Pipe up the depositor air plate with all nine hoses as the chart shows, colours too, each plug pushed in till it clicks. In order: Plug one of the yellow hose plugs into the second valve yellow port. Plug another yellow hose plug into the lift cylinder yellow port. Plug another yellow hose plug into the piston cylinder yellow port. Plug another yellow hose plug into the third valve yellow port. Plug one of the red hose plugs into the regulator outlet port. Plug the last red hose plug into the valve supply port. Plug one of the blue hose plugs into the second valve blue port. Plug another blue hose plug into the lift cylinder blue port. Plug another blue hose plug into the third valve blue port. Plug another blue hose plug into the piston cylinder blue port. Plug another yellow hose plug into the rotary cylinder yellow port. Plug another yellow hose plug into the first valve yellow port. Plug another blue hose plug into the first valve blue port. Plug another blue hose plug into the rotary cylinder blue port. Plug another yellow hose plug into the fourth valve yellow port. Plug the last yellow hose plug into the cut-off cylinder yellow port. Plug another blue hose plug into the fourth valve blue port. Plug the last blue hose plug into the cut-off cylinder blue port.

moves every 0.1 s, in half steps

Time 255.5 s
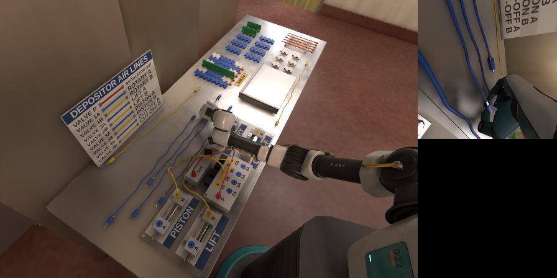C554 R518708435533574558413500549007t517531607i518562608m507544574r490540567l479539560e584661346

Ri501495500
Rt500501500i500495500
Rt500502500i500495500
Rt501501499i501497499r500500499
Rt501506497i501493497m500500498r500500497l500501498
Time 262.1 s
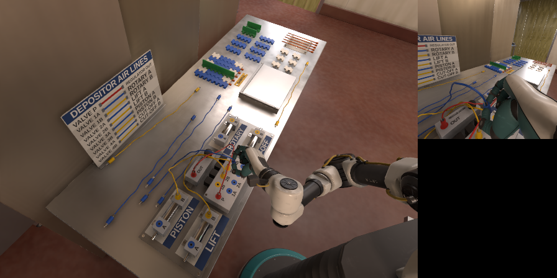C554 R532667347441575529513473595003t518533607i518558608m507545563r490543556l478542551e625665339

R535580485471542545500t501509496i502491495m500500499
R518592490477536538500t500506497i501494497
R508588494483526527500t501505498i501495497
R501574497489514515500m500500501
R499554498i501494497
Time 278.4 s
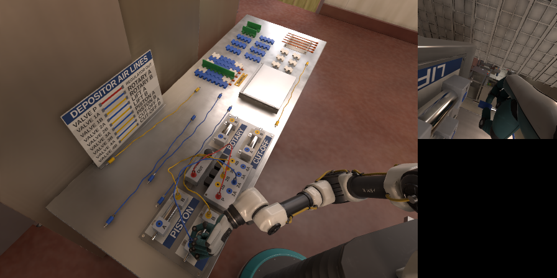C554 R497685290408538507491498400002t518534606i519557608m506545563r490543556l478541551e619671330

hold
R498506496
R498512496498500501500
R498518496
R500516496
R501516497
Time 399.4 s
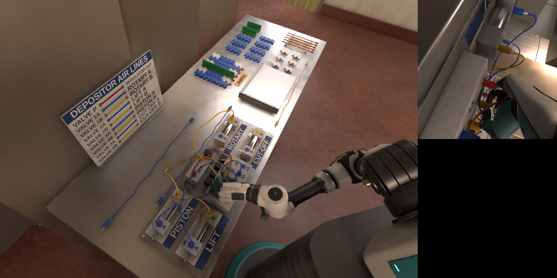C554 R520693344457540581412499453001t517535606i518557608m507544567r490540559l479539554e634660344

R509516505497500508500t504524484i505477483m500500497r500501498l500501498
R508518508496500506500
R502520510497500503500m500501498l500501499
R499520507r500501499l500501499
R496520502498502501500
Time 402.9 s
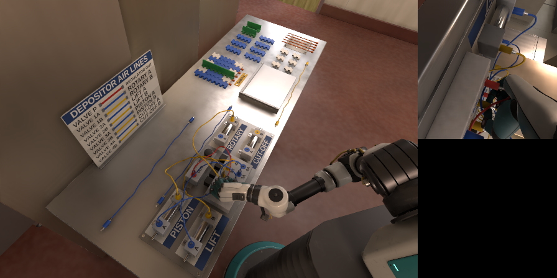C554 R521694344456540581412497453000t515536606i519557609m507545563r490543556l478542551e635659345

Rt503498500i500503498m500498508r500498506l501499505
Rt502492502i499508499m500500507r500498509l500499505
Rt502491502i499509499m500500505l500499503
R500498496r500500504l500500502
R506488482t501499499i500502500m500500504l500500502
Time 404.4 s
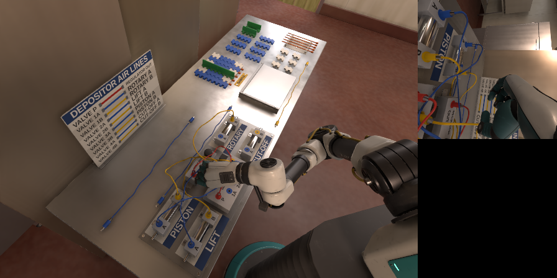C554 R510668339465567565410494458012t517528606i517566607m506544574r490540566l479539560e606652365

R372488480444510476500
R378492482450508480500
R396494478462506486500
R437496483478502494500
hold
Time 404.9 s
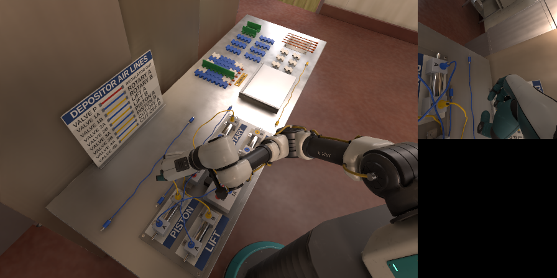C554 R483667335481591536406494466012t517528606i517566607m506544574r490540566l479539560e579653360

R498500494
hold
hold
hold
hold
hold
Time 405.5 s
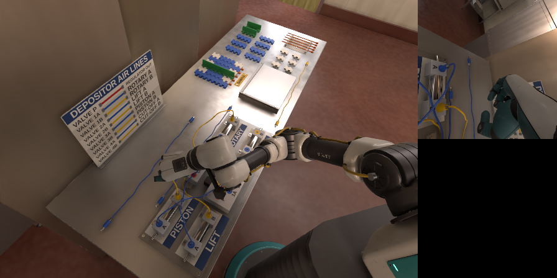C554 R482667334481592535406494466012t517528606i517566607m506544574r490540566l479539560e579654360

R500500496
hold
hold
hold
B498500500
B489502500
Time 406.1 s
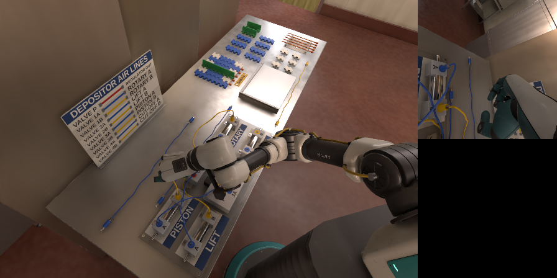C554 R482667334481592535406494466012t517528606i517566607m506544574r490540566l479539560e579654359

B474505499
B460508499
B453509499
B456509499
B468506499
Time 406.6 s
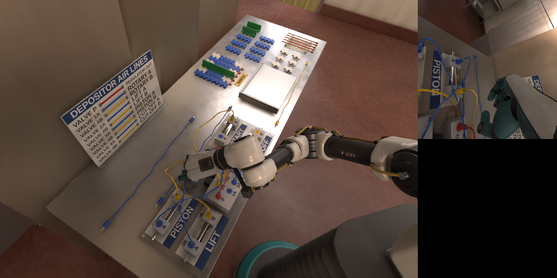C554 R500667335481592535406493466012t517528606i517566607m506544574r490540566l479539560e599654361

B485503499
hold
hold
hold
hold
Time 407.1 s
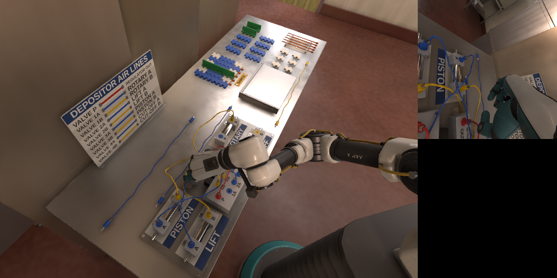C554 R503668336482592534406494466012t517528606i517566607m506544574r490540566l479539560e602655360

hold
hold
hold
hold
R490498496
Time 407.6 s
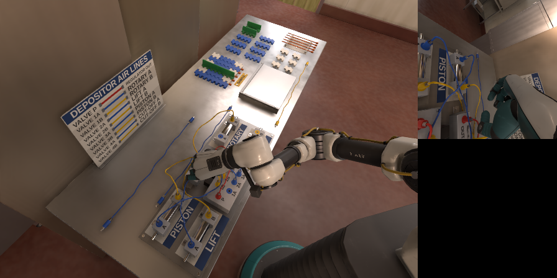C554 R505667336481592535406493466012t517528606i517566607m506544574r490540566l479539560e602654361

R462498492492502497500
R425496488482502493500
R392496485469504487500
R376500483459506485500
R376514485454506483500
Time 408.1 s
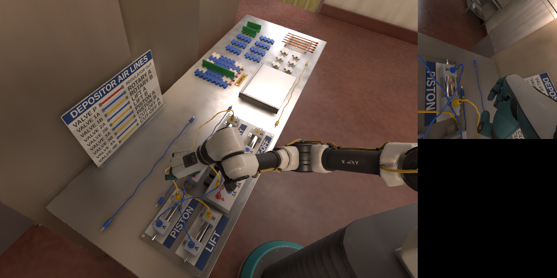C554 R487668333489598518405495470012t517528606i517566607m506544574r490540566l479539560e585657347

R386532487451506482500
R409562491449506482500
R437590494450508484500
R464608498455508486500
R482610499462506488500
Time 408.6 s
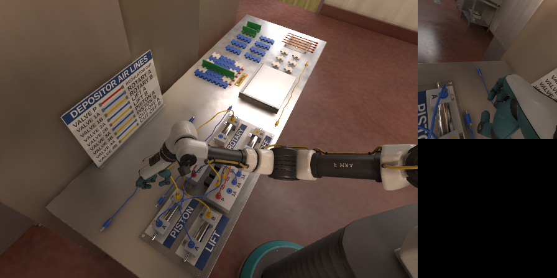C554 R468684330504598479403499476012t517528606i517566607m506544574r490540566l479539560e568649337

R497598497475504491500
R507580495485504495500
R511550495
R509524496
hold
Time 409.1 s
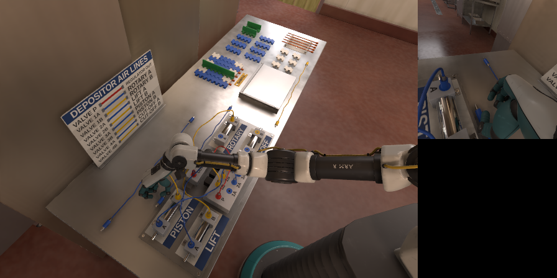C554 R468701329508594466403500478012t517528606i517566607m506544574r490540566l479539560e565648334

hold
hold
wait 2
R504494500
R507492501
hold
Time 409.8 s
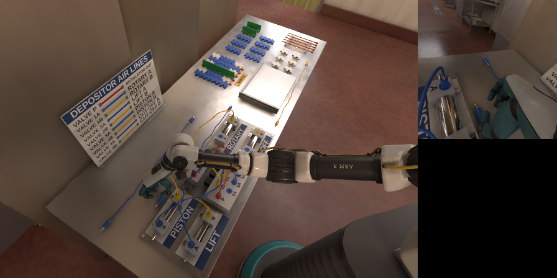C554 R468700329508594467402500478012t517528606i517566607m506544574r490540566l479539560e566649334

hold
hold
R509520496500512500500
R514542492500522500500
R516554491500520500500
R508538494500510500500
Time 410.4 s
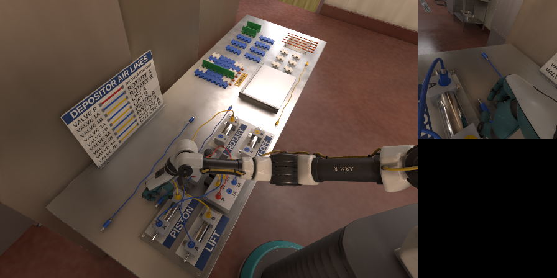C554 R470707328505594466401500487012t517528606i517566607m506544574r490540566l479539560e570653334

R504520498500504500500
hold
hold
hold
hold
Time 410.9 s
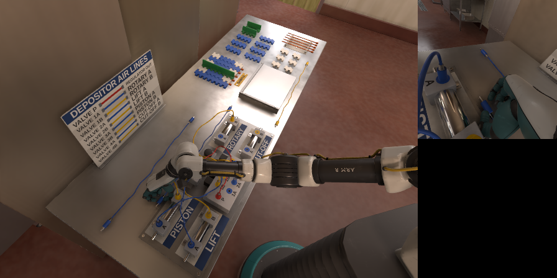C554 R470709328504594466401501489012t518528606i517566607m506544574r490540566l479539560e569653333

hold
hold
R501502497t498501501
R497498499
R492498501
R488500503t498501500
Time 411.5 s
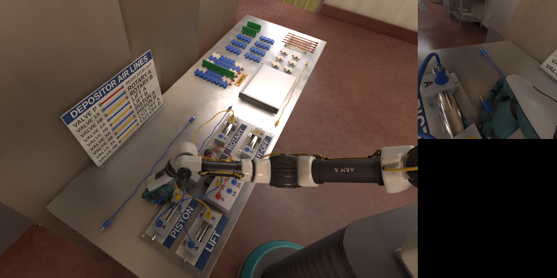C554 R469709328505594466401501489011t517529607i517566607m506544574r490540566l479539560e568652332

R490502502
R494502500
Rt501499499
hold
hold
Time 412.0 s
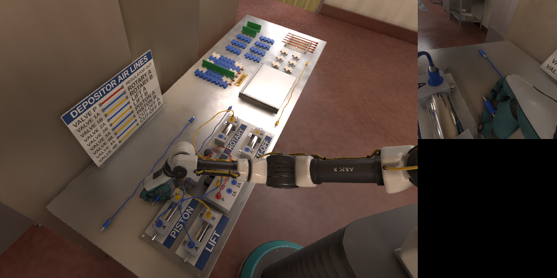C554 R467710329504594466401501489012t517528606i517566607m506544574r490540566l479539560e565650331

hold
R503496501500514500500
R506496504500530500500
R507496506500542500500
R507494506501542502500t501500501
R506496504501542502500
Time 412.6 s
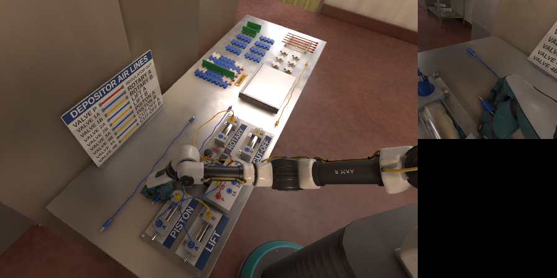C554 R467709331497594466401501511011t517529606i517566607m506544574r490540566l479539560e572656331

R505498502501542502500
R505498502500542500500
R503496503500542500500t500499500
R503496501501542502500
R504496500501540502500
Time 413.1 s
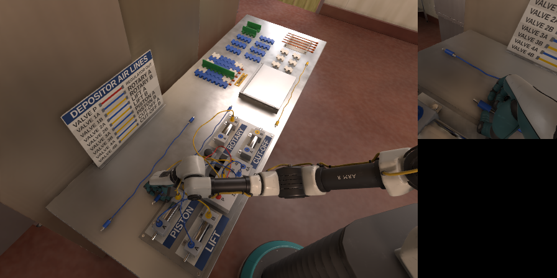C554 R467709332487594468409501541012t518528607i517566607m506544574r490540566l479539560e577661327

R506502498500526500500t499500500
R506506498500512500500
hold
hold
hold
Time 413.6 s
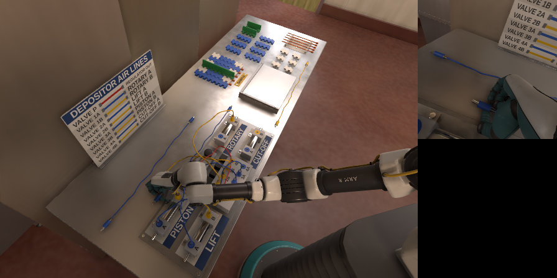C554 R467710332482594470416501554011t518528606i517566607m506544574r490540566l479539560e577662325

Rt500505500i501496500
hold
Ri500496500
Ri500496500
Ri500496500
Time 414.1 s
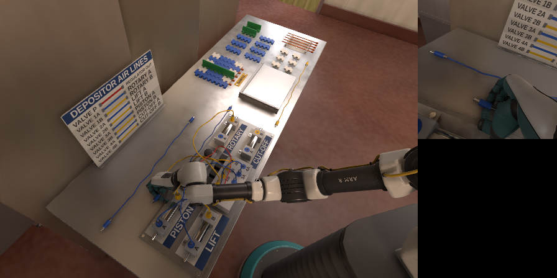C554 R467710332482594470416501554005t518533606i518561608m506544574r490540566l479539560e577662325

Rt499502500i500495500
Ri500500501
Rt500502499i501497499m500500499r500500499
Rt500506497i501493497m501500497r500500497l500500498
Rt500509495i501491495
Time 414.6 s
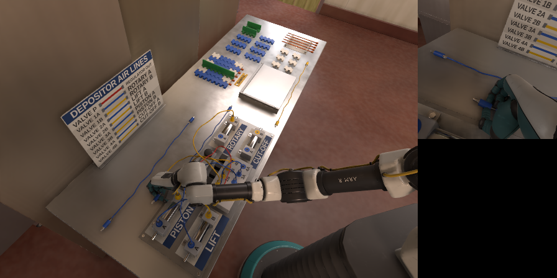C554 R467710332481594471416500554002t518534606i518558607m506544572r490540564l479539558e577662325

Rt500509496i501491496m500500497r500500497l501500497
R503494497m500500497r500500497
R504482498502500499500m500500497r500500497l501501497
R502458499m500500497r500500497
R497432503507498501500t500506497i501493497m500500497r500500497l500500498
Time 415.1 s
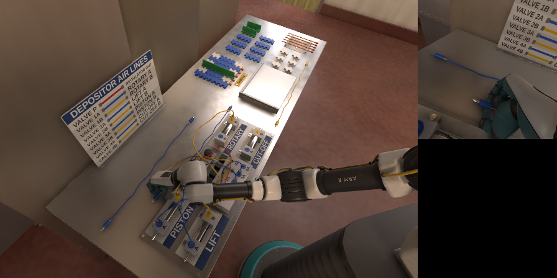C554 R467706332482594471416500554001t517535606i518558608m506544567r490540560l479540554e578662325

R474416522516490502500t501504498i501496498m500500497r500501497l500500498
R456412545528482504500i501495498m500500497l500500498
R456408571538476503500m500501498l500501498
R480406582547474504500t500505498m500501498r499501499
R515400583554470505500t500506498i501494497l500501499
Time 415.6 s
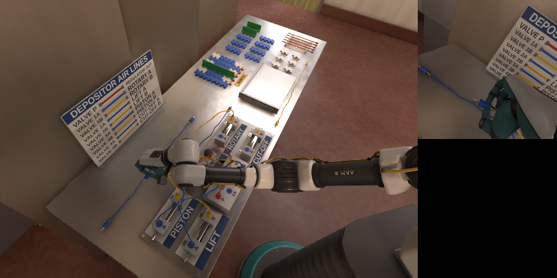C554 R460688344483598491409488540002t518534606i518558608m506545564r490541557l479541552e570655330

R546396572557466506500t500505498i501495497r500501499l500501499
R571398550561464505500i501496498r500502499
R587404526563464506500i501495498
R604428493563462506500t501506497i501494497
R616454466563462506500t501507497i501493496
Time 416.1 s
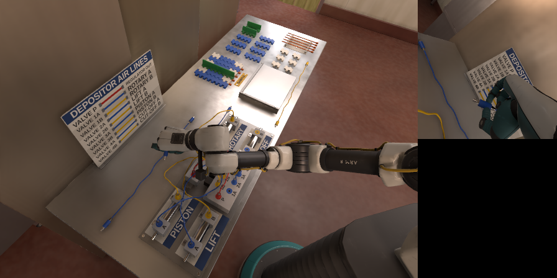C554 R478665356473589537404471498002t518534606i519558608m507545563r490543556l478542551e586657348

R625480452562462504500t501508496i501492495
R631494449562464504500t501509496i502491496
R633504450561464505500i502491496
R637506449561464505500
R639510450558464504500i501491495
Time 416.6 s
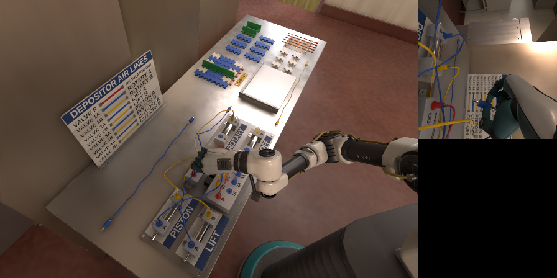C554 R508663346454561565412479457002t518534606i519557608m507545563r490543556l478542551e615657361

R636520451556466505500
R621544458549470503500
R600572464543476504500
R562590476533482501500
R529596486524486501500
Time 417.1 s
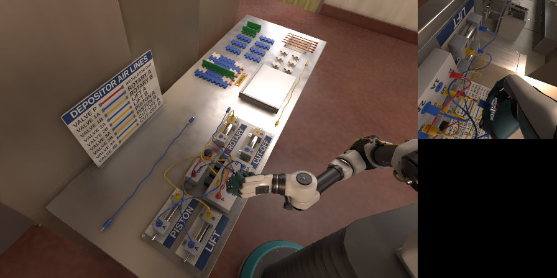C554 R531675338438534571424496435002t518534606i519557608m507545563r490543556l478542551e647657356

R506584493513492499500
R498566496
R498536496
Rt501507497i501494497
R501502497t501504498i500497498
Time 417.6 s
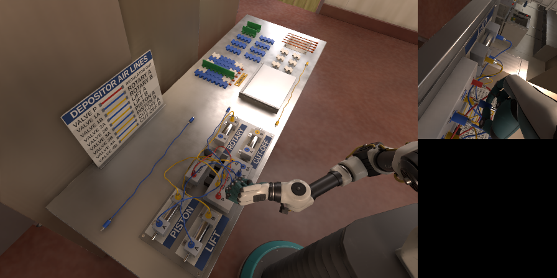C554 R531686338436532570425498433002t518534606i519557608m507545563r490543556l478542551e650660351

hold
hold
Rl500500501
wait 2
R494498496
hold
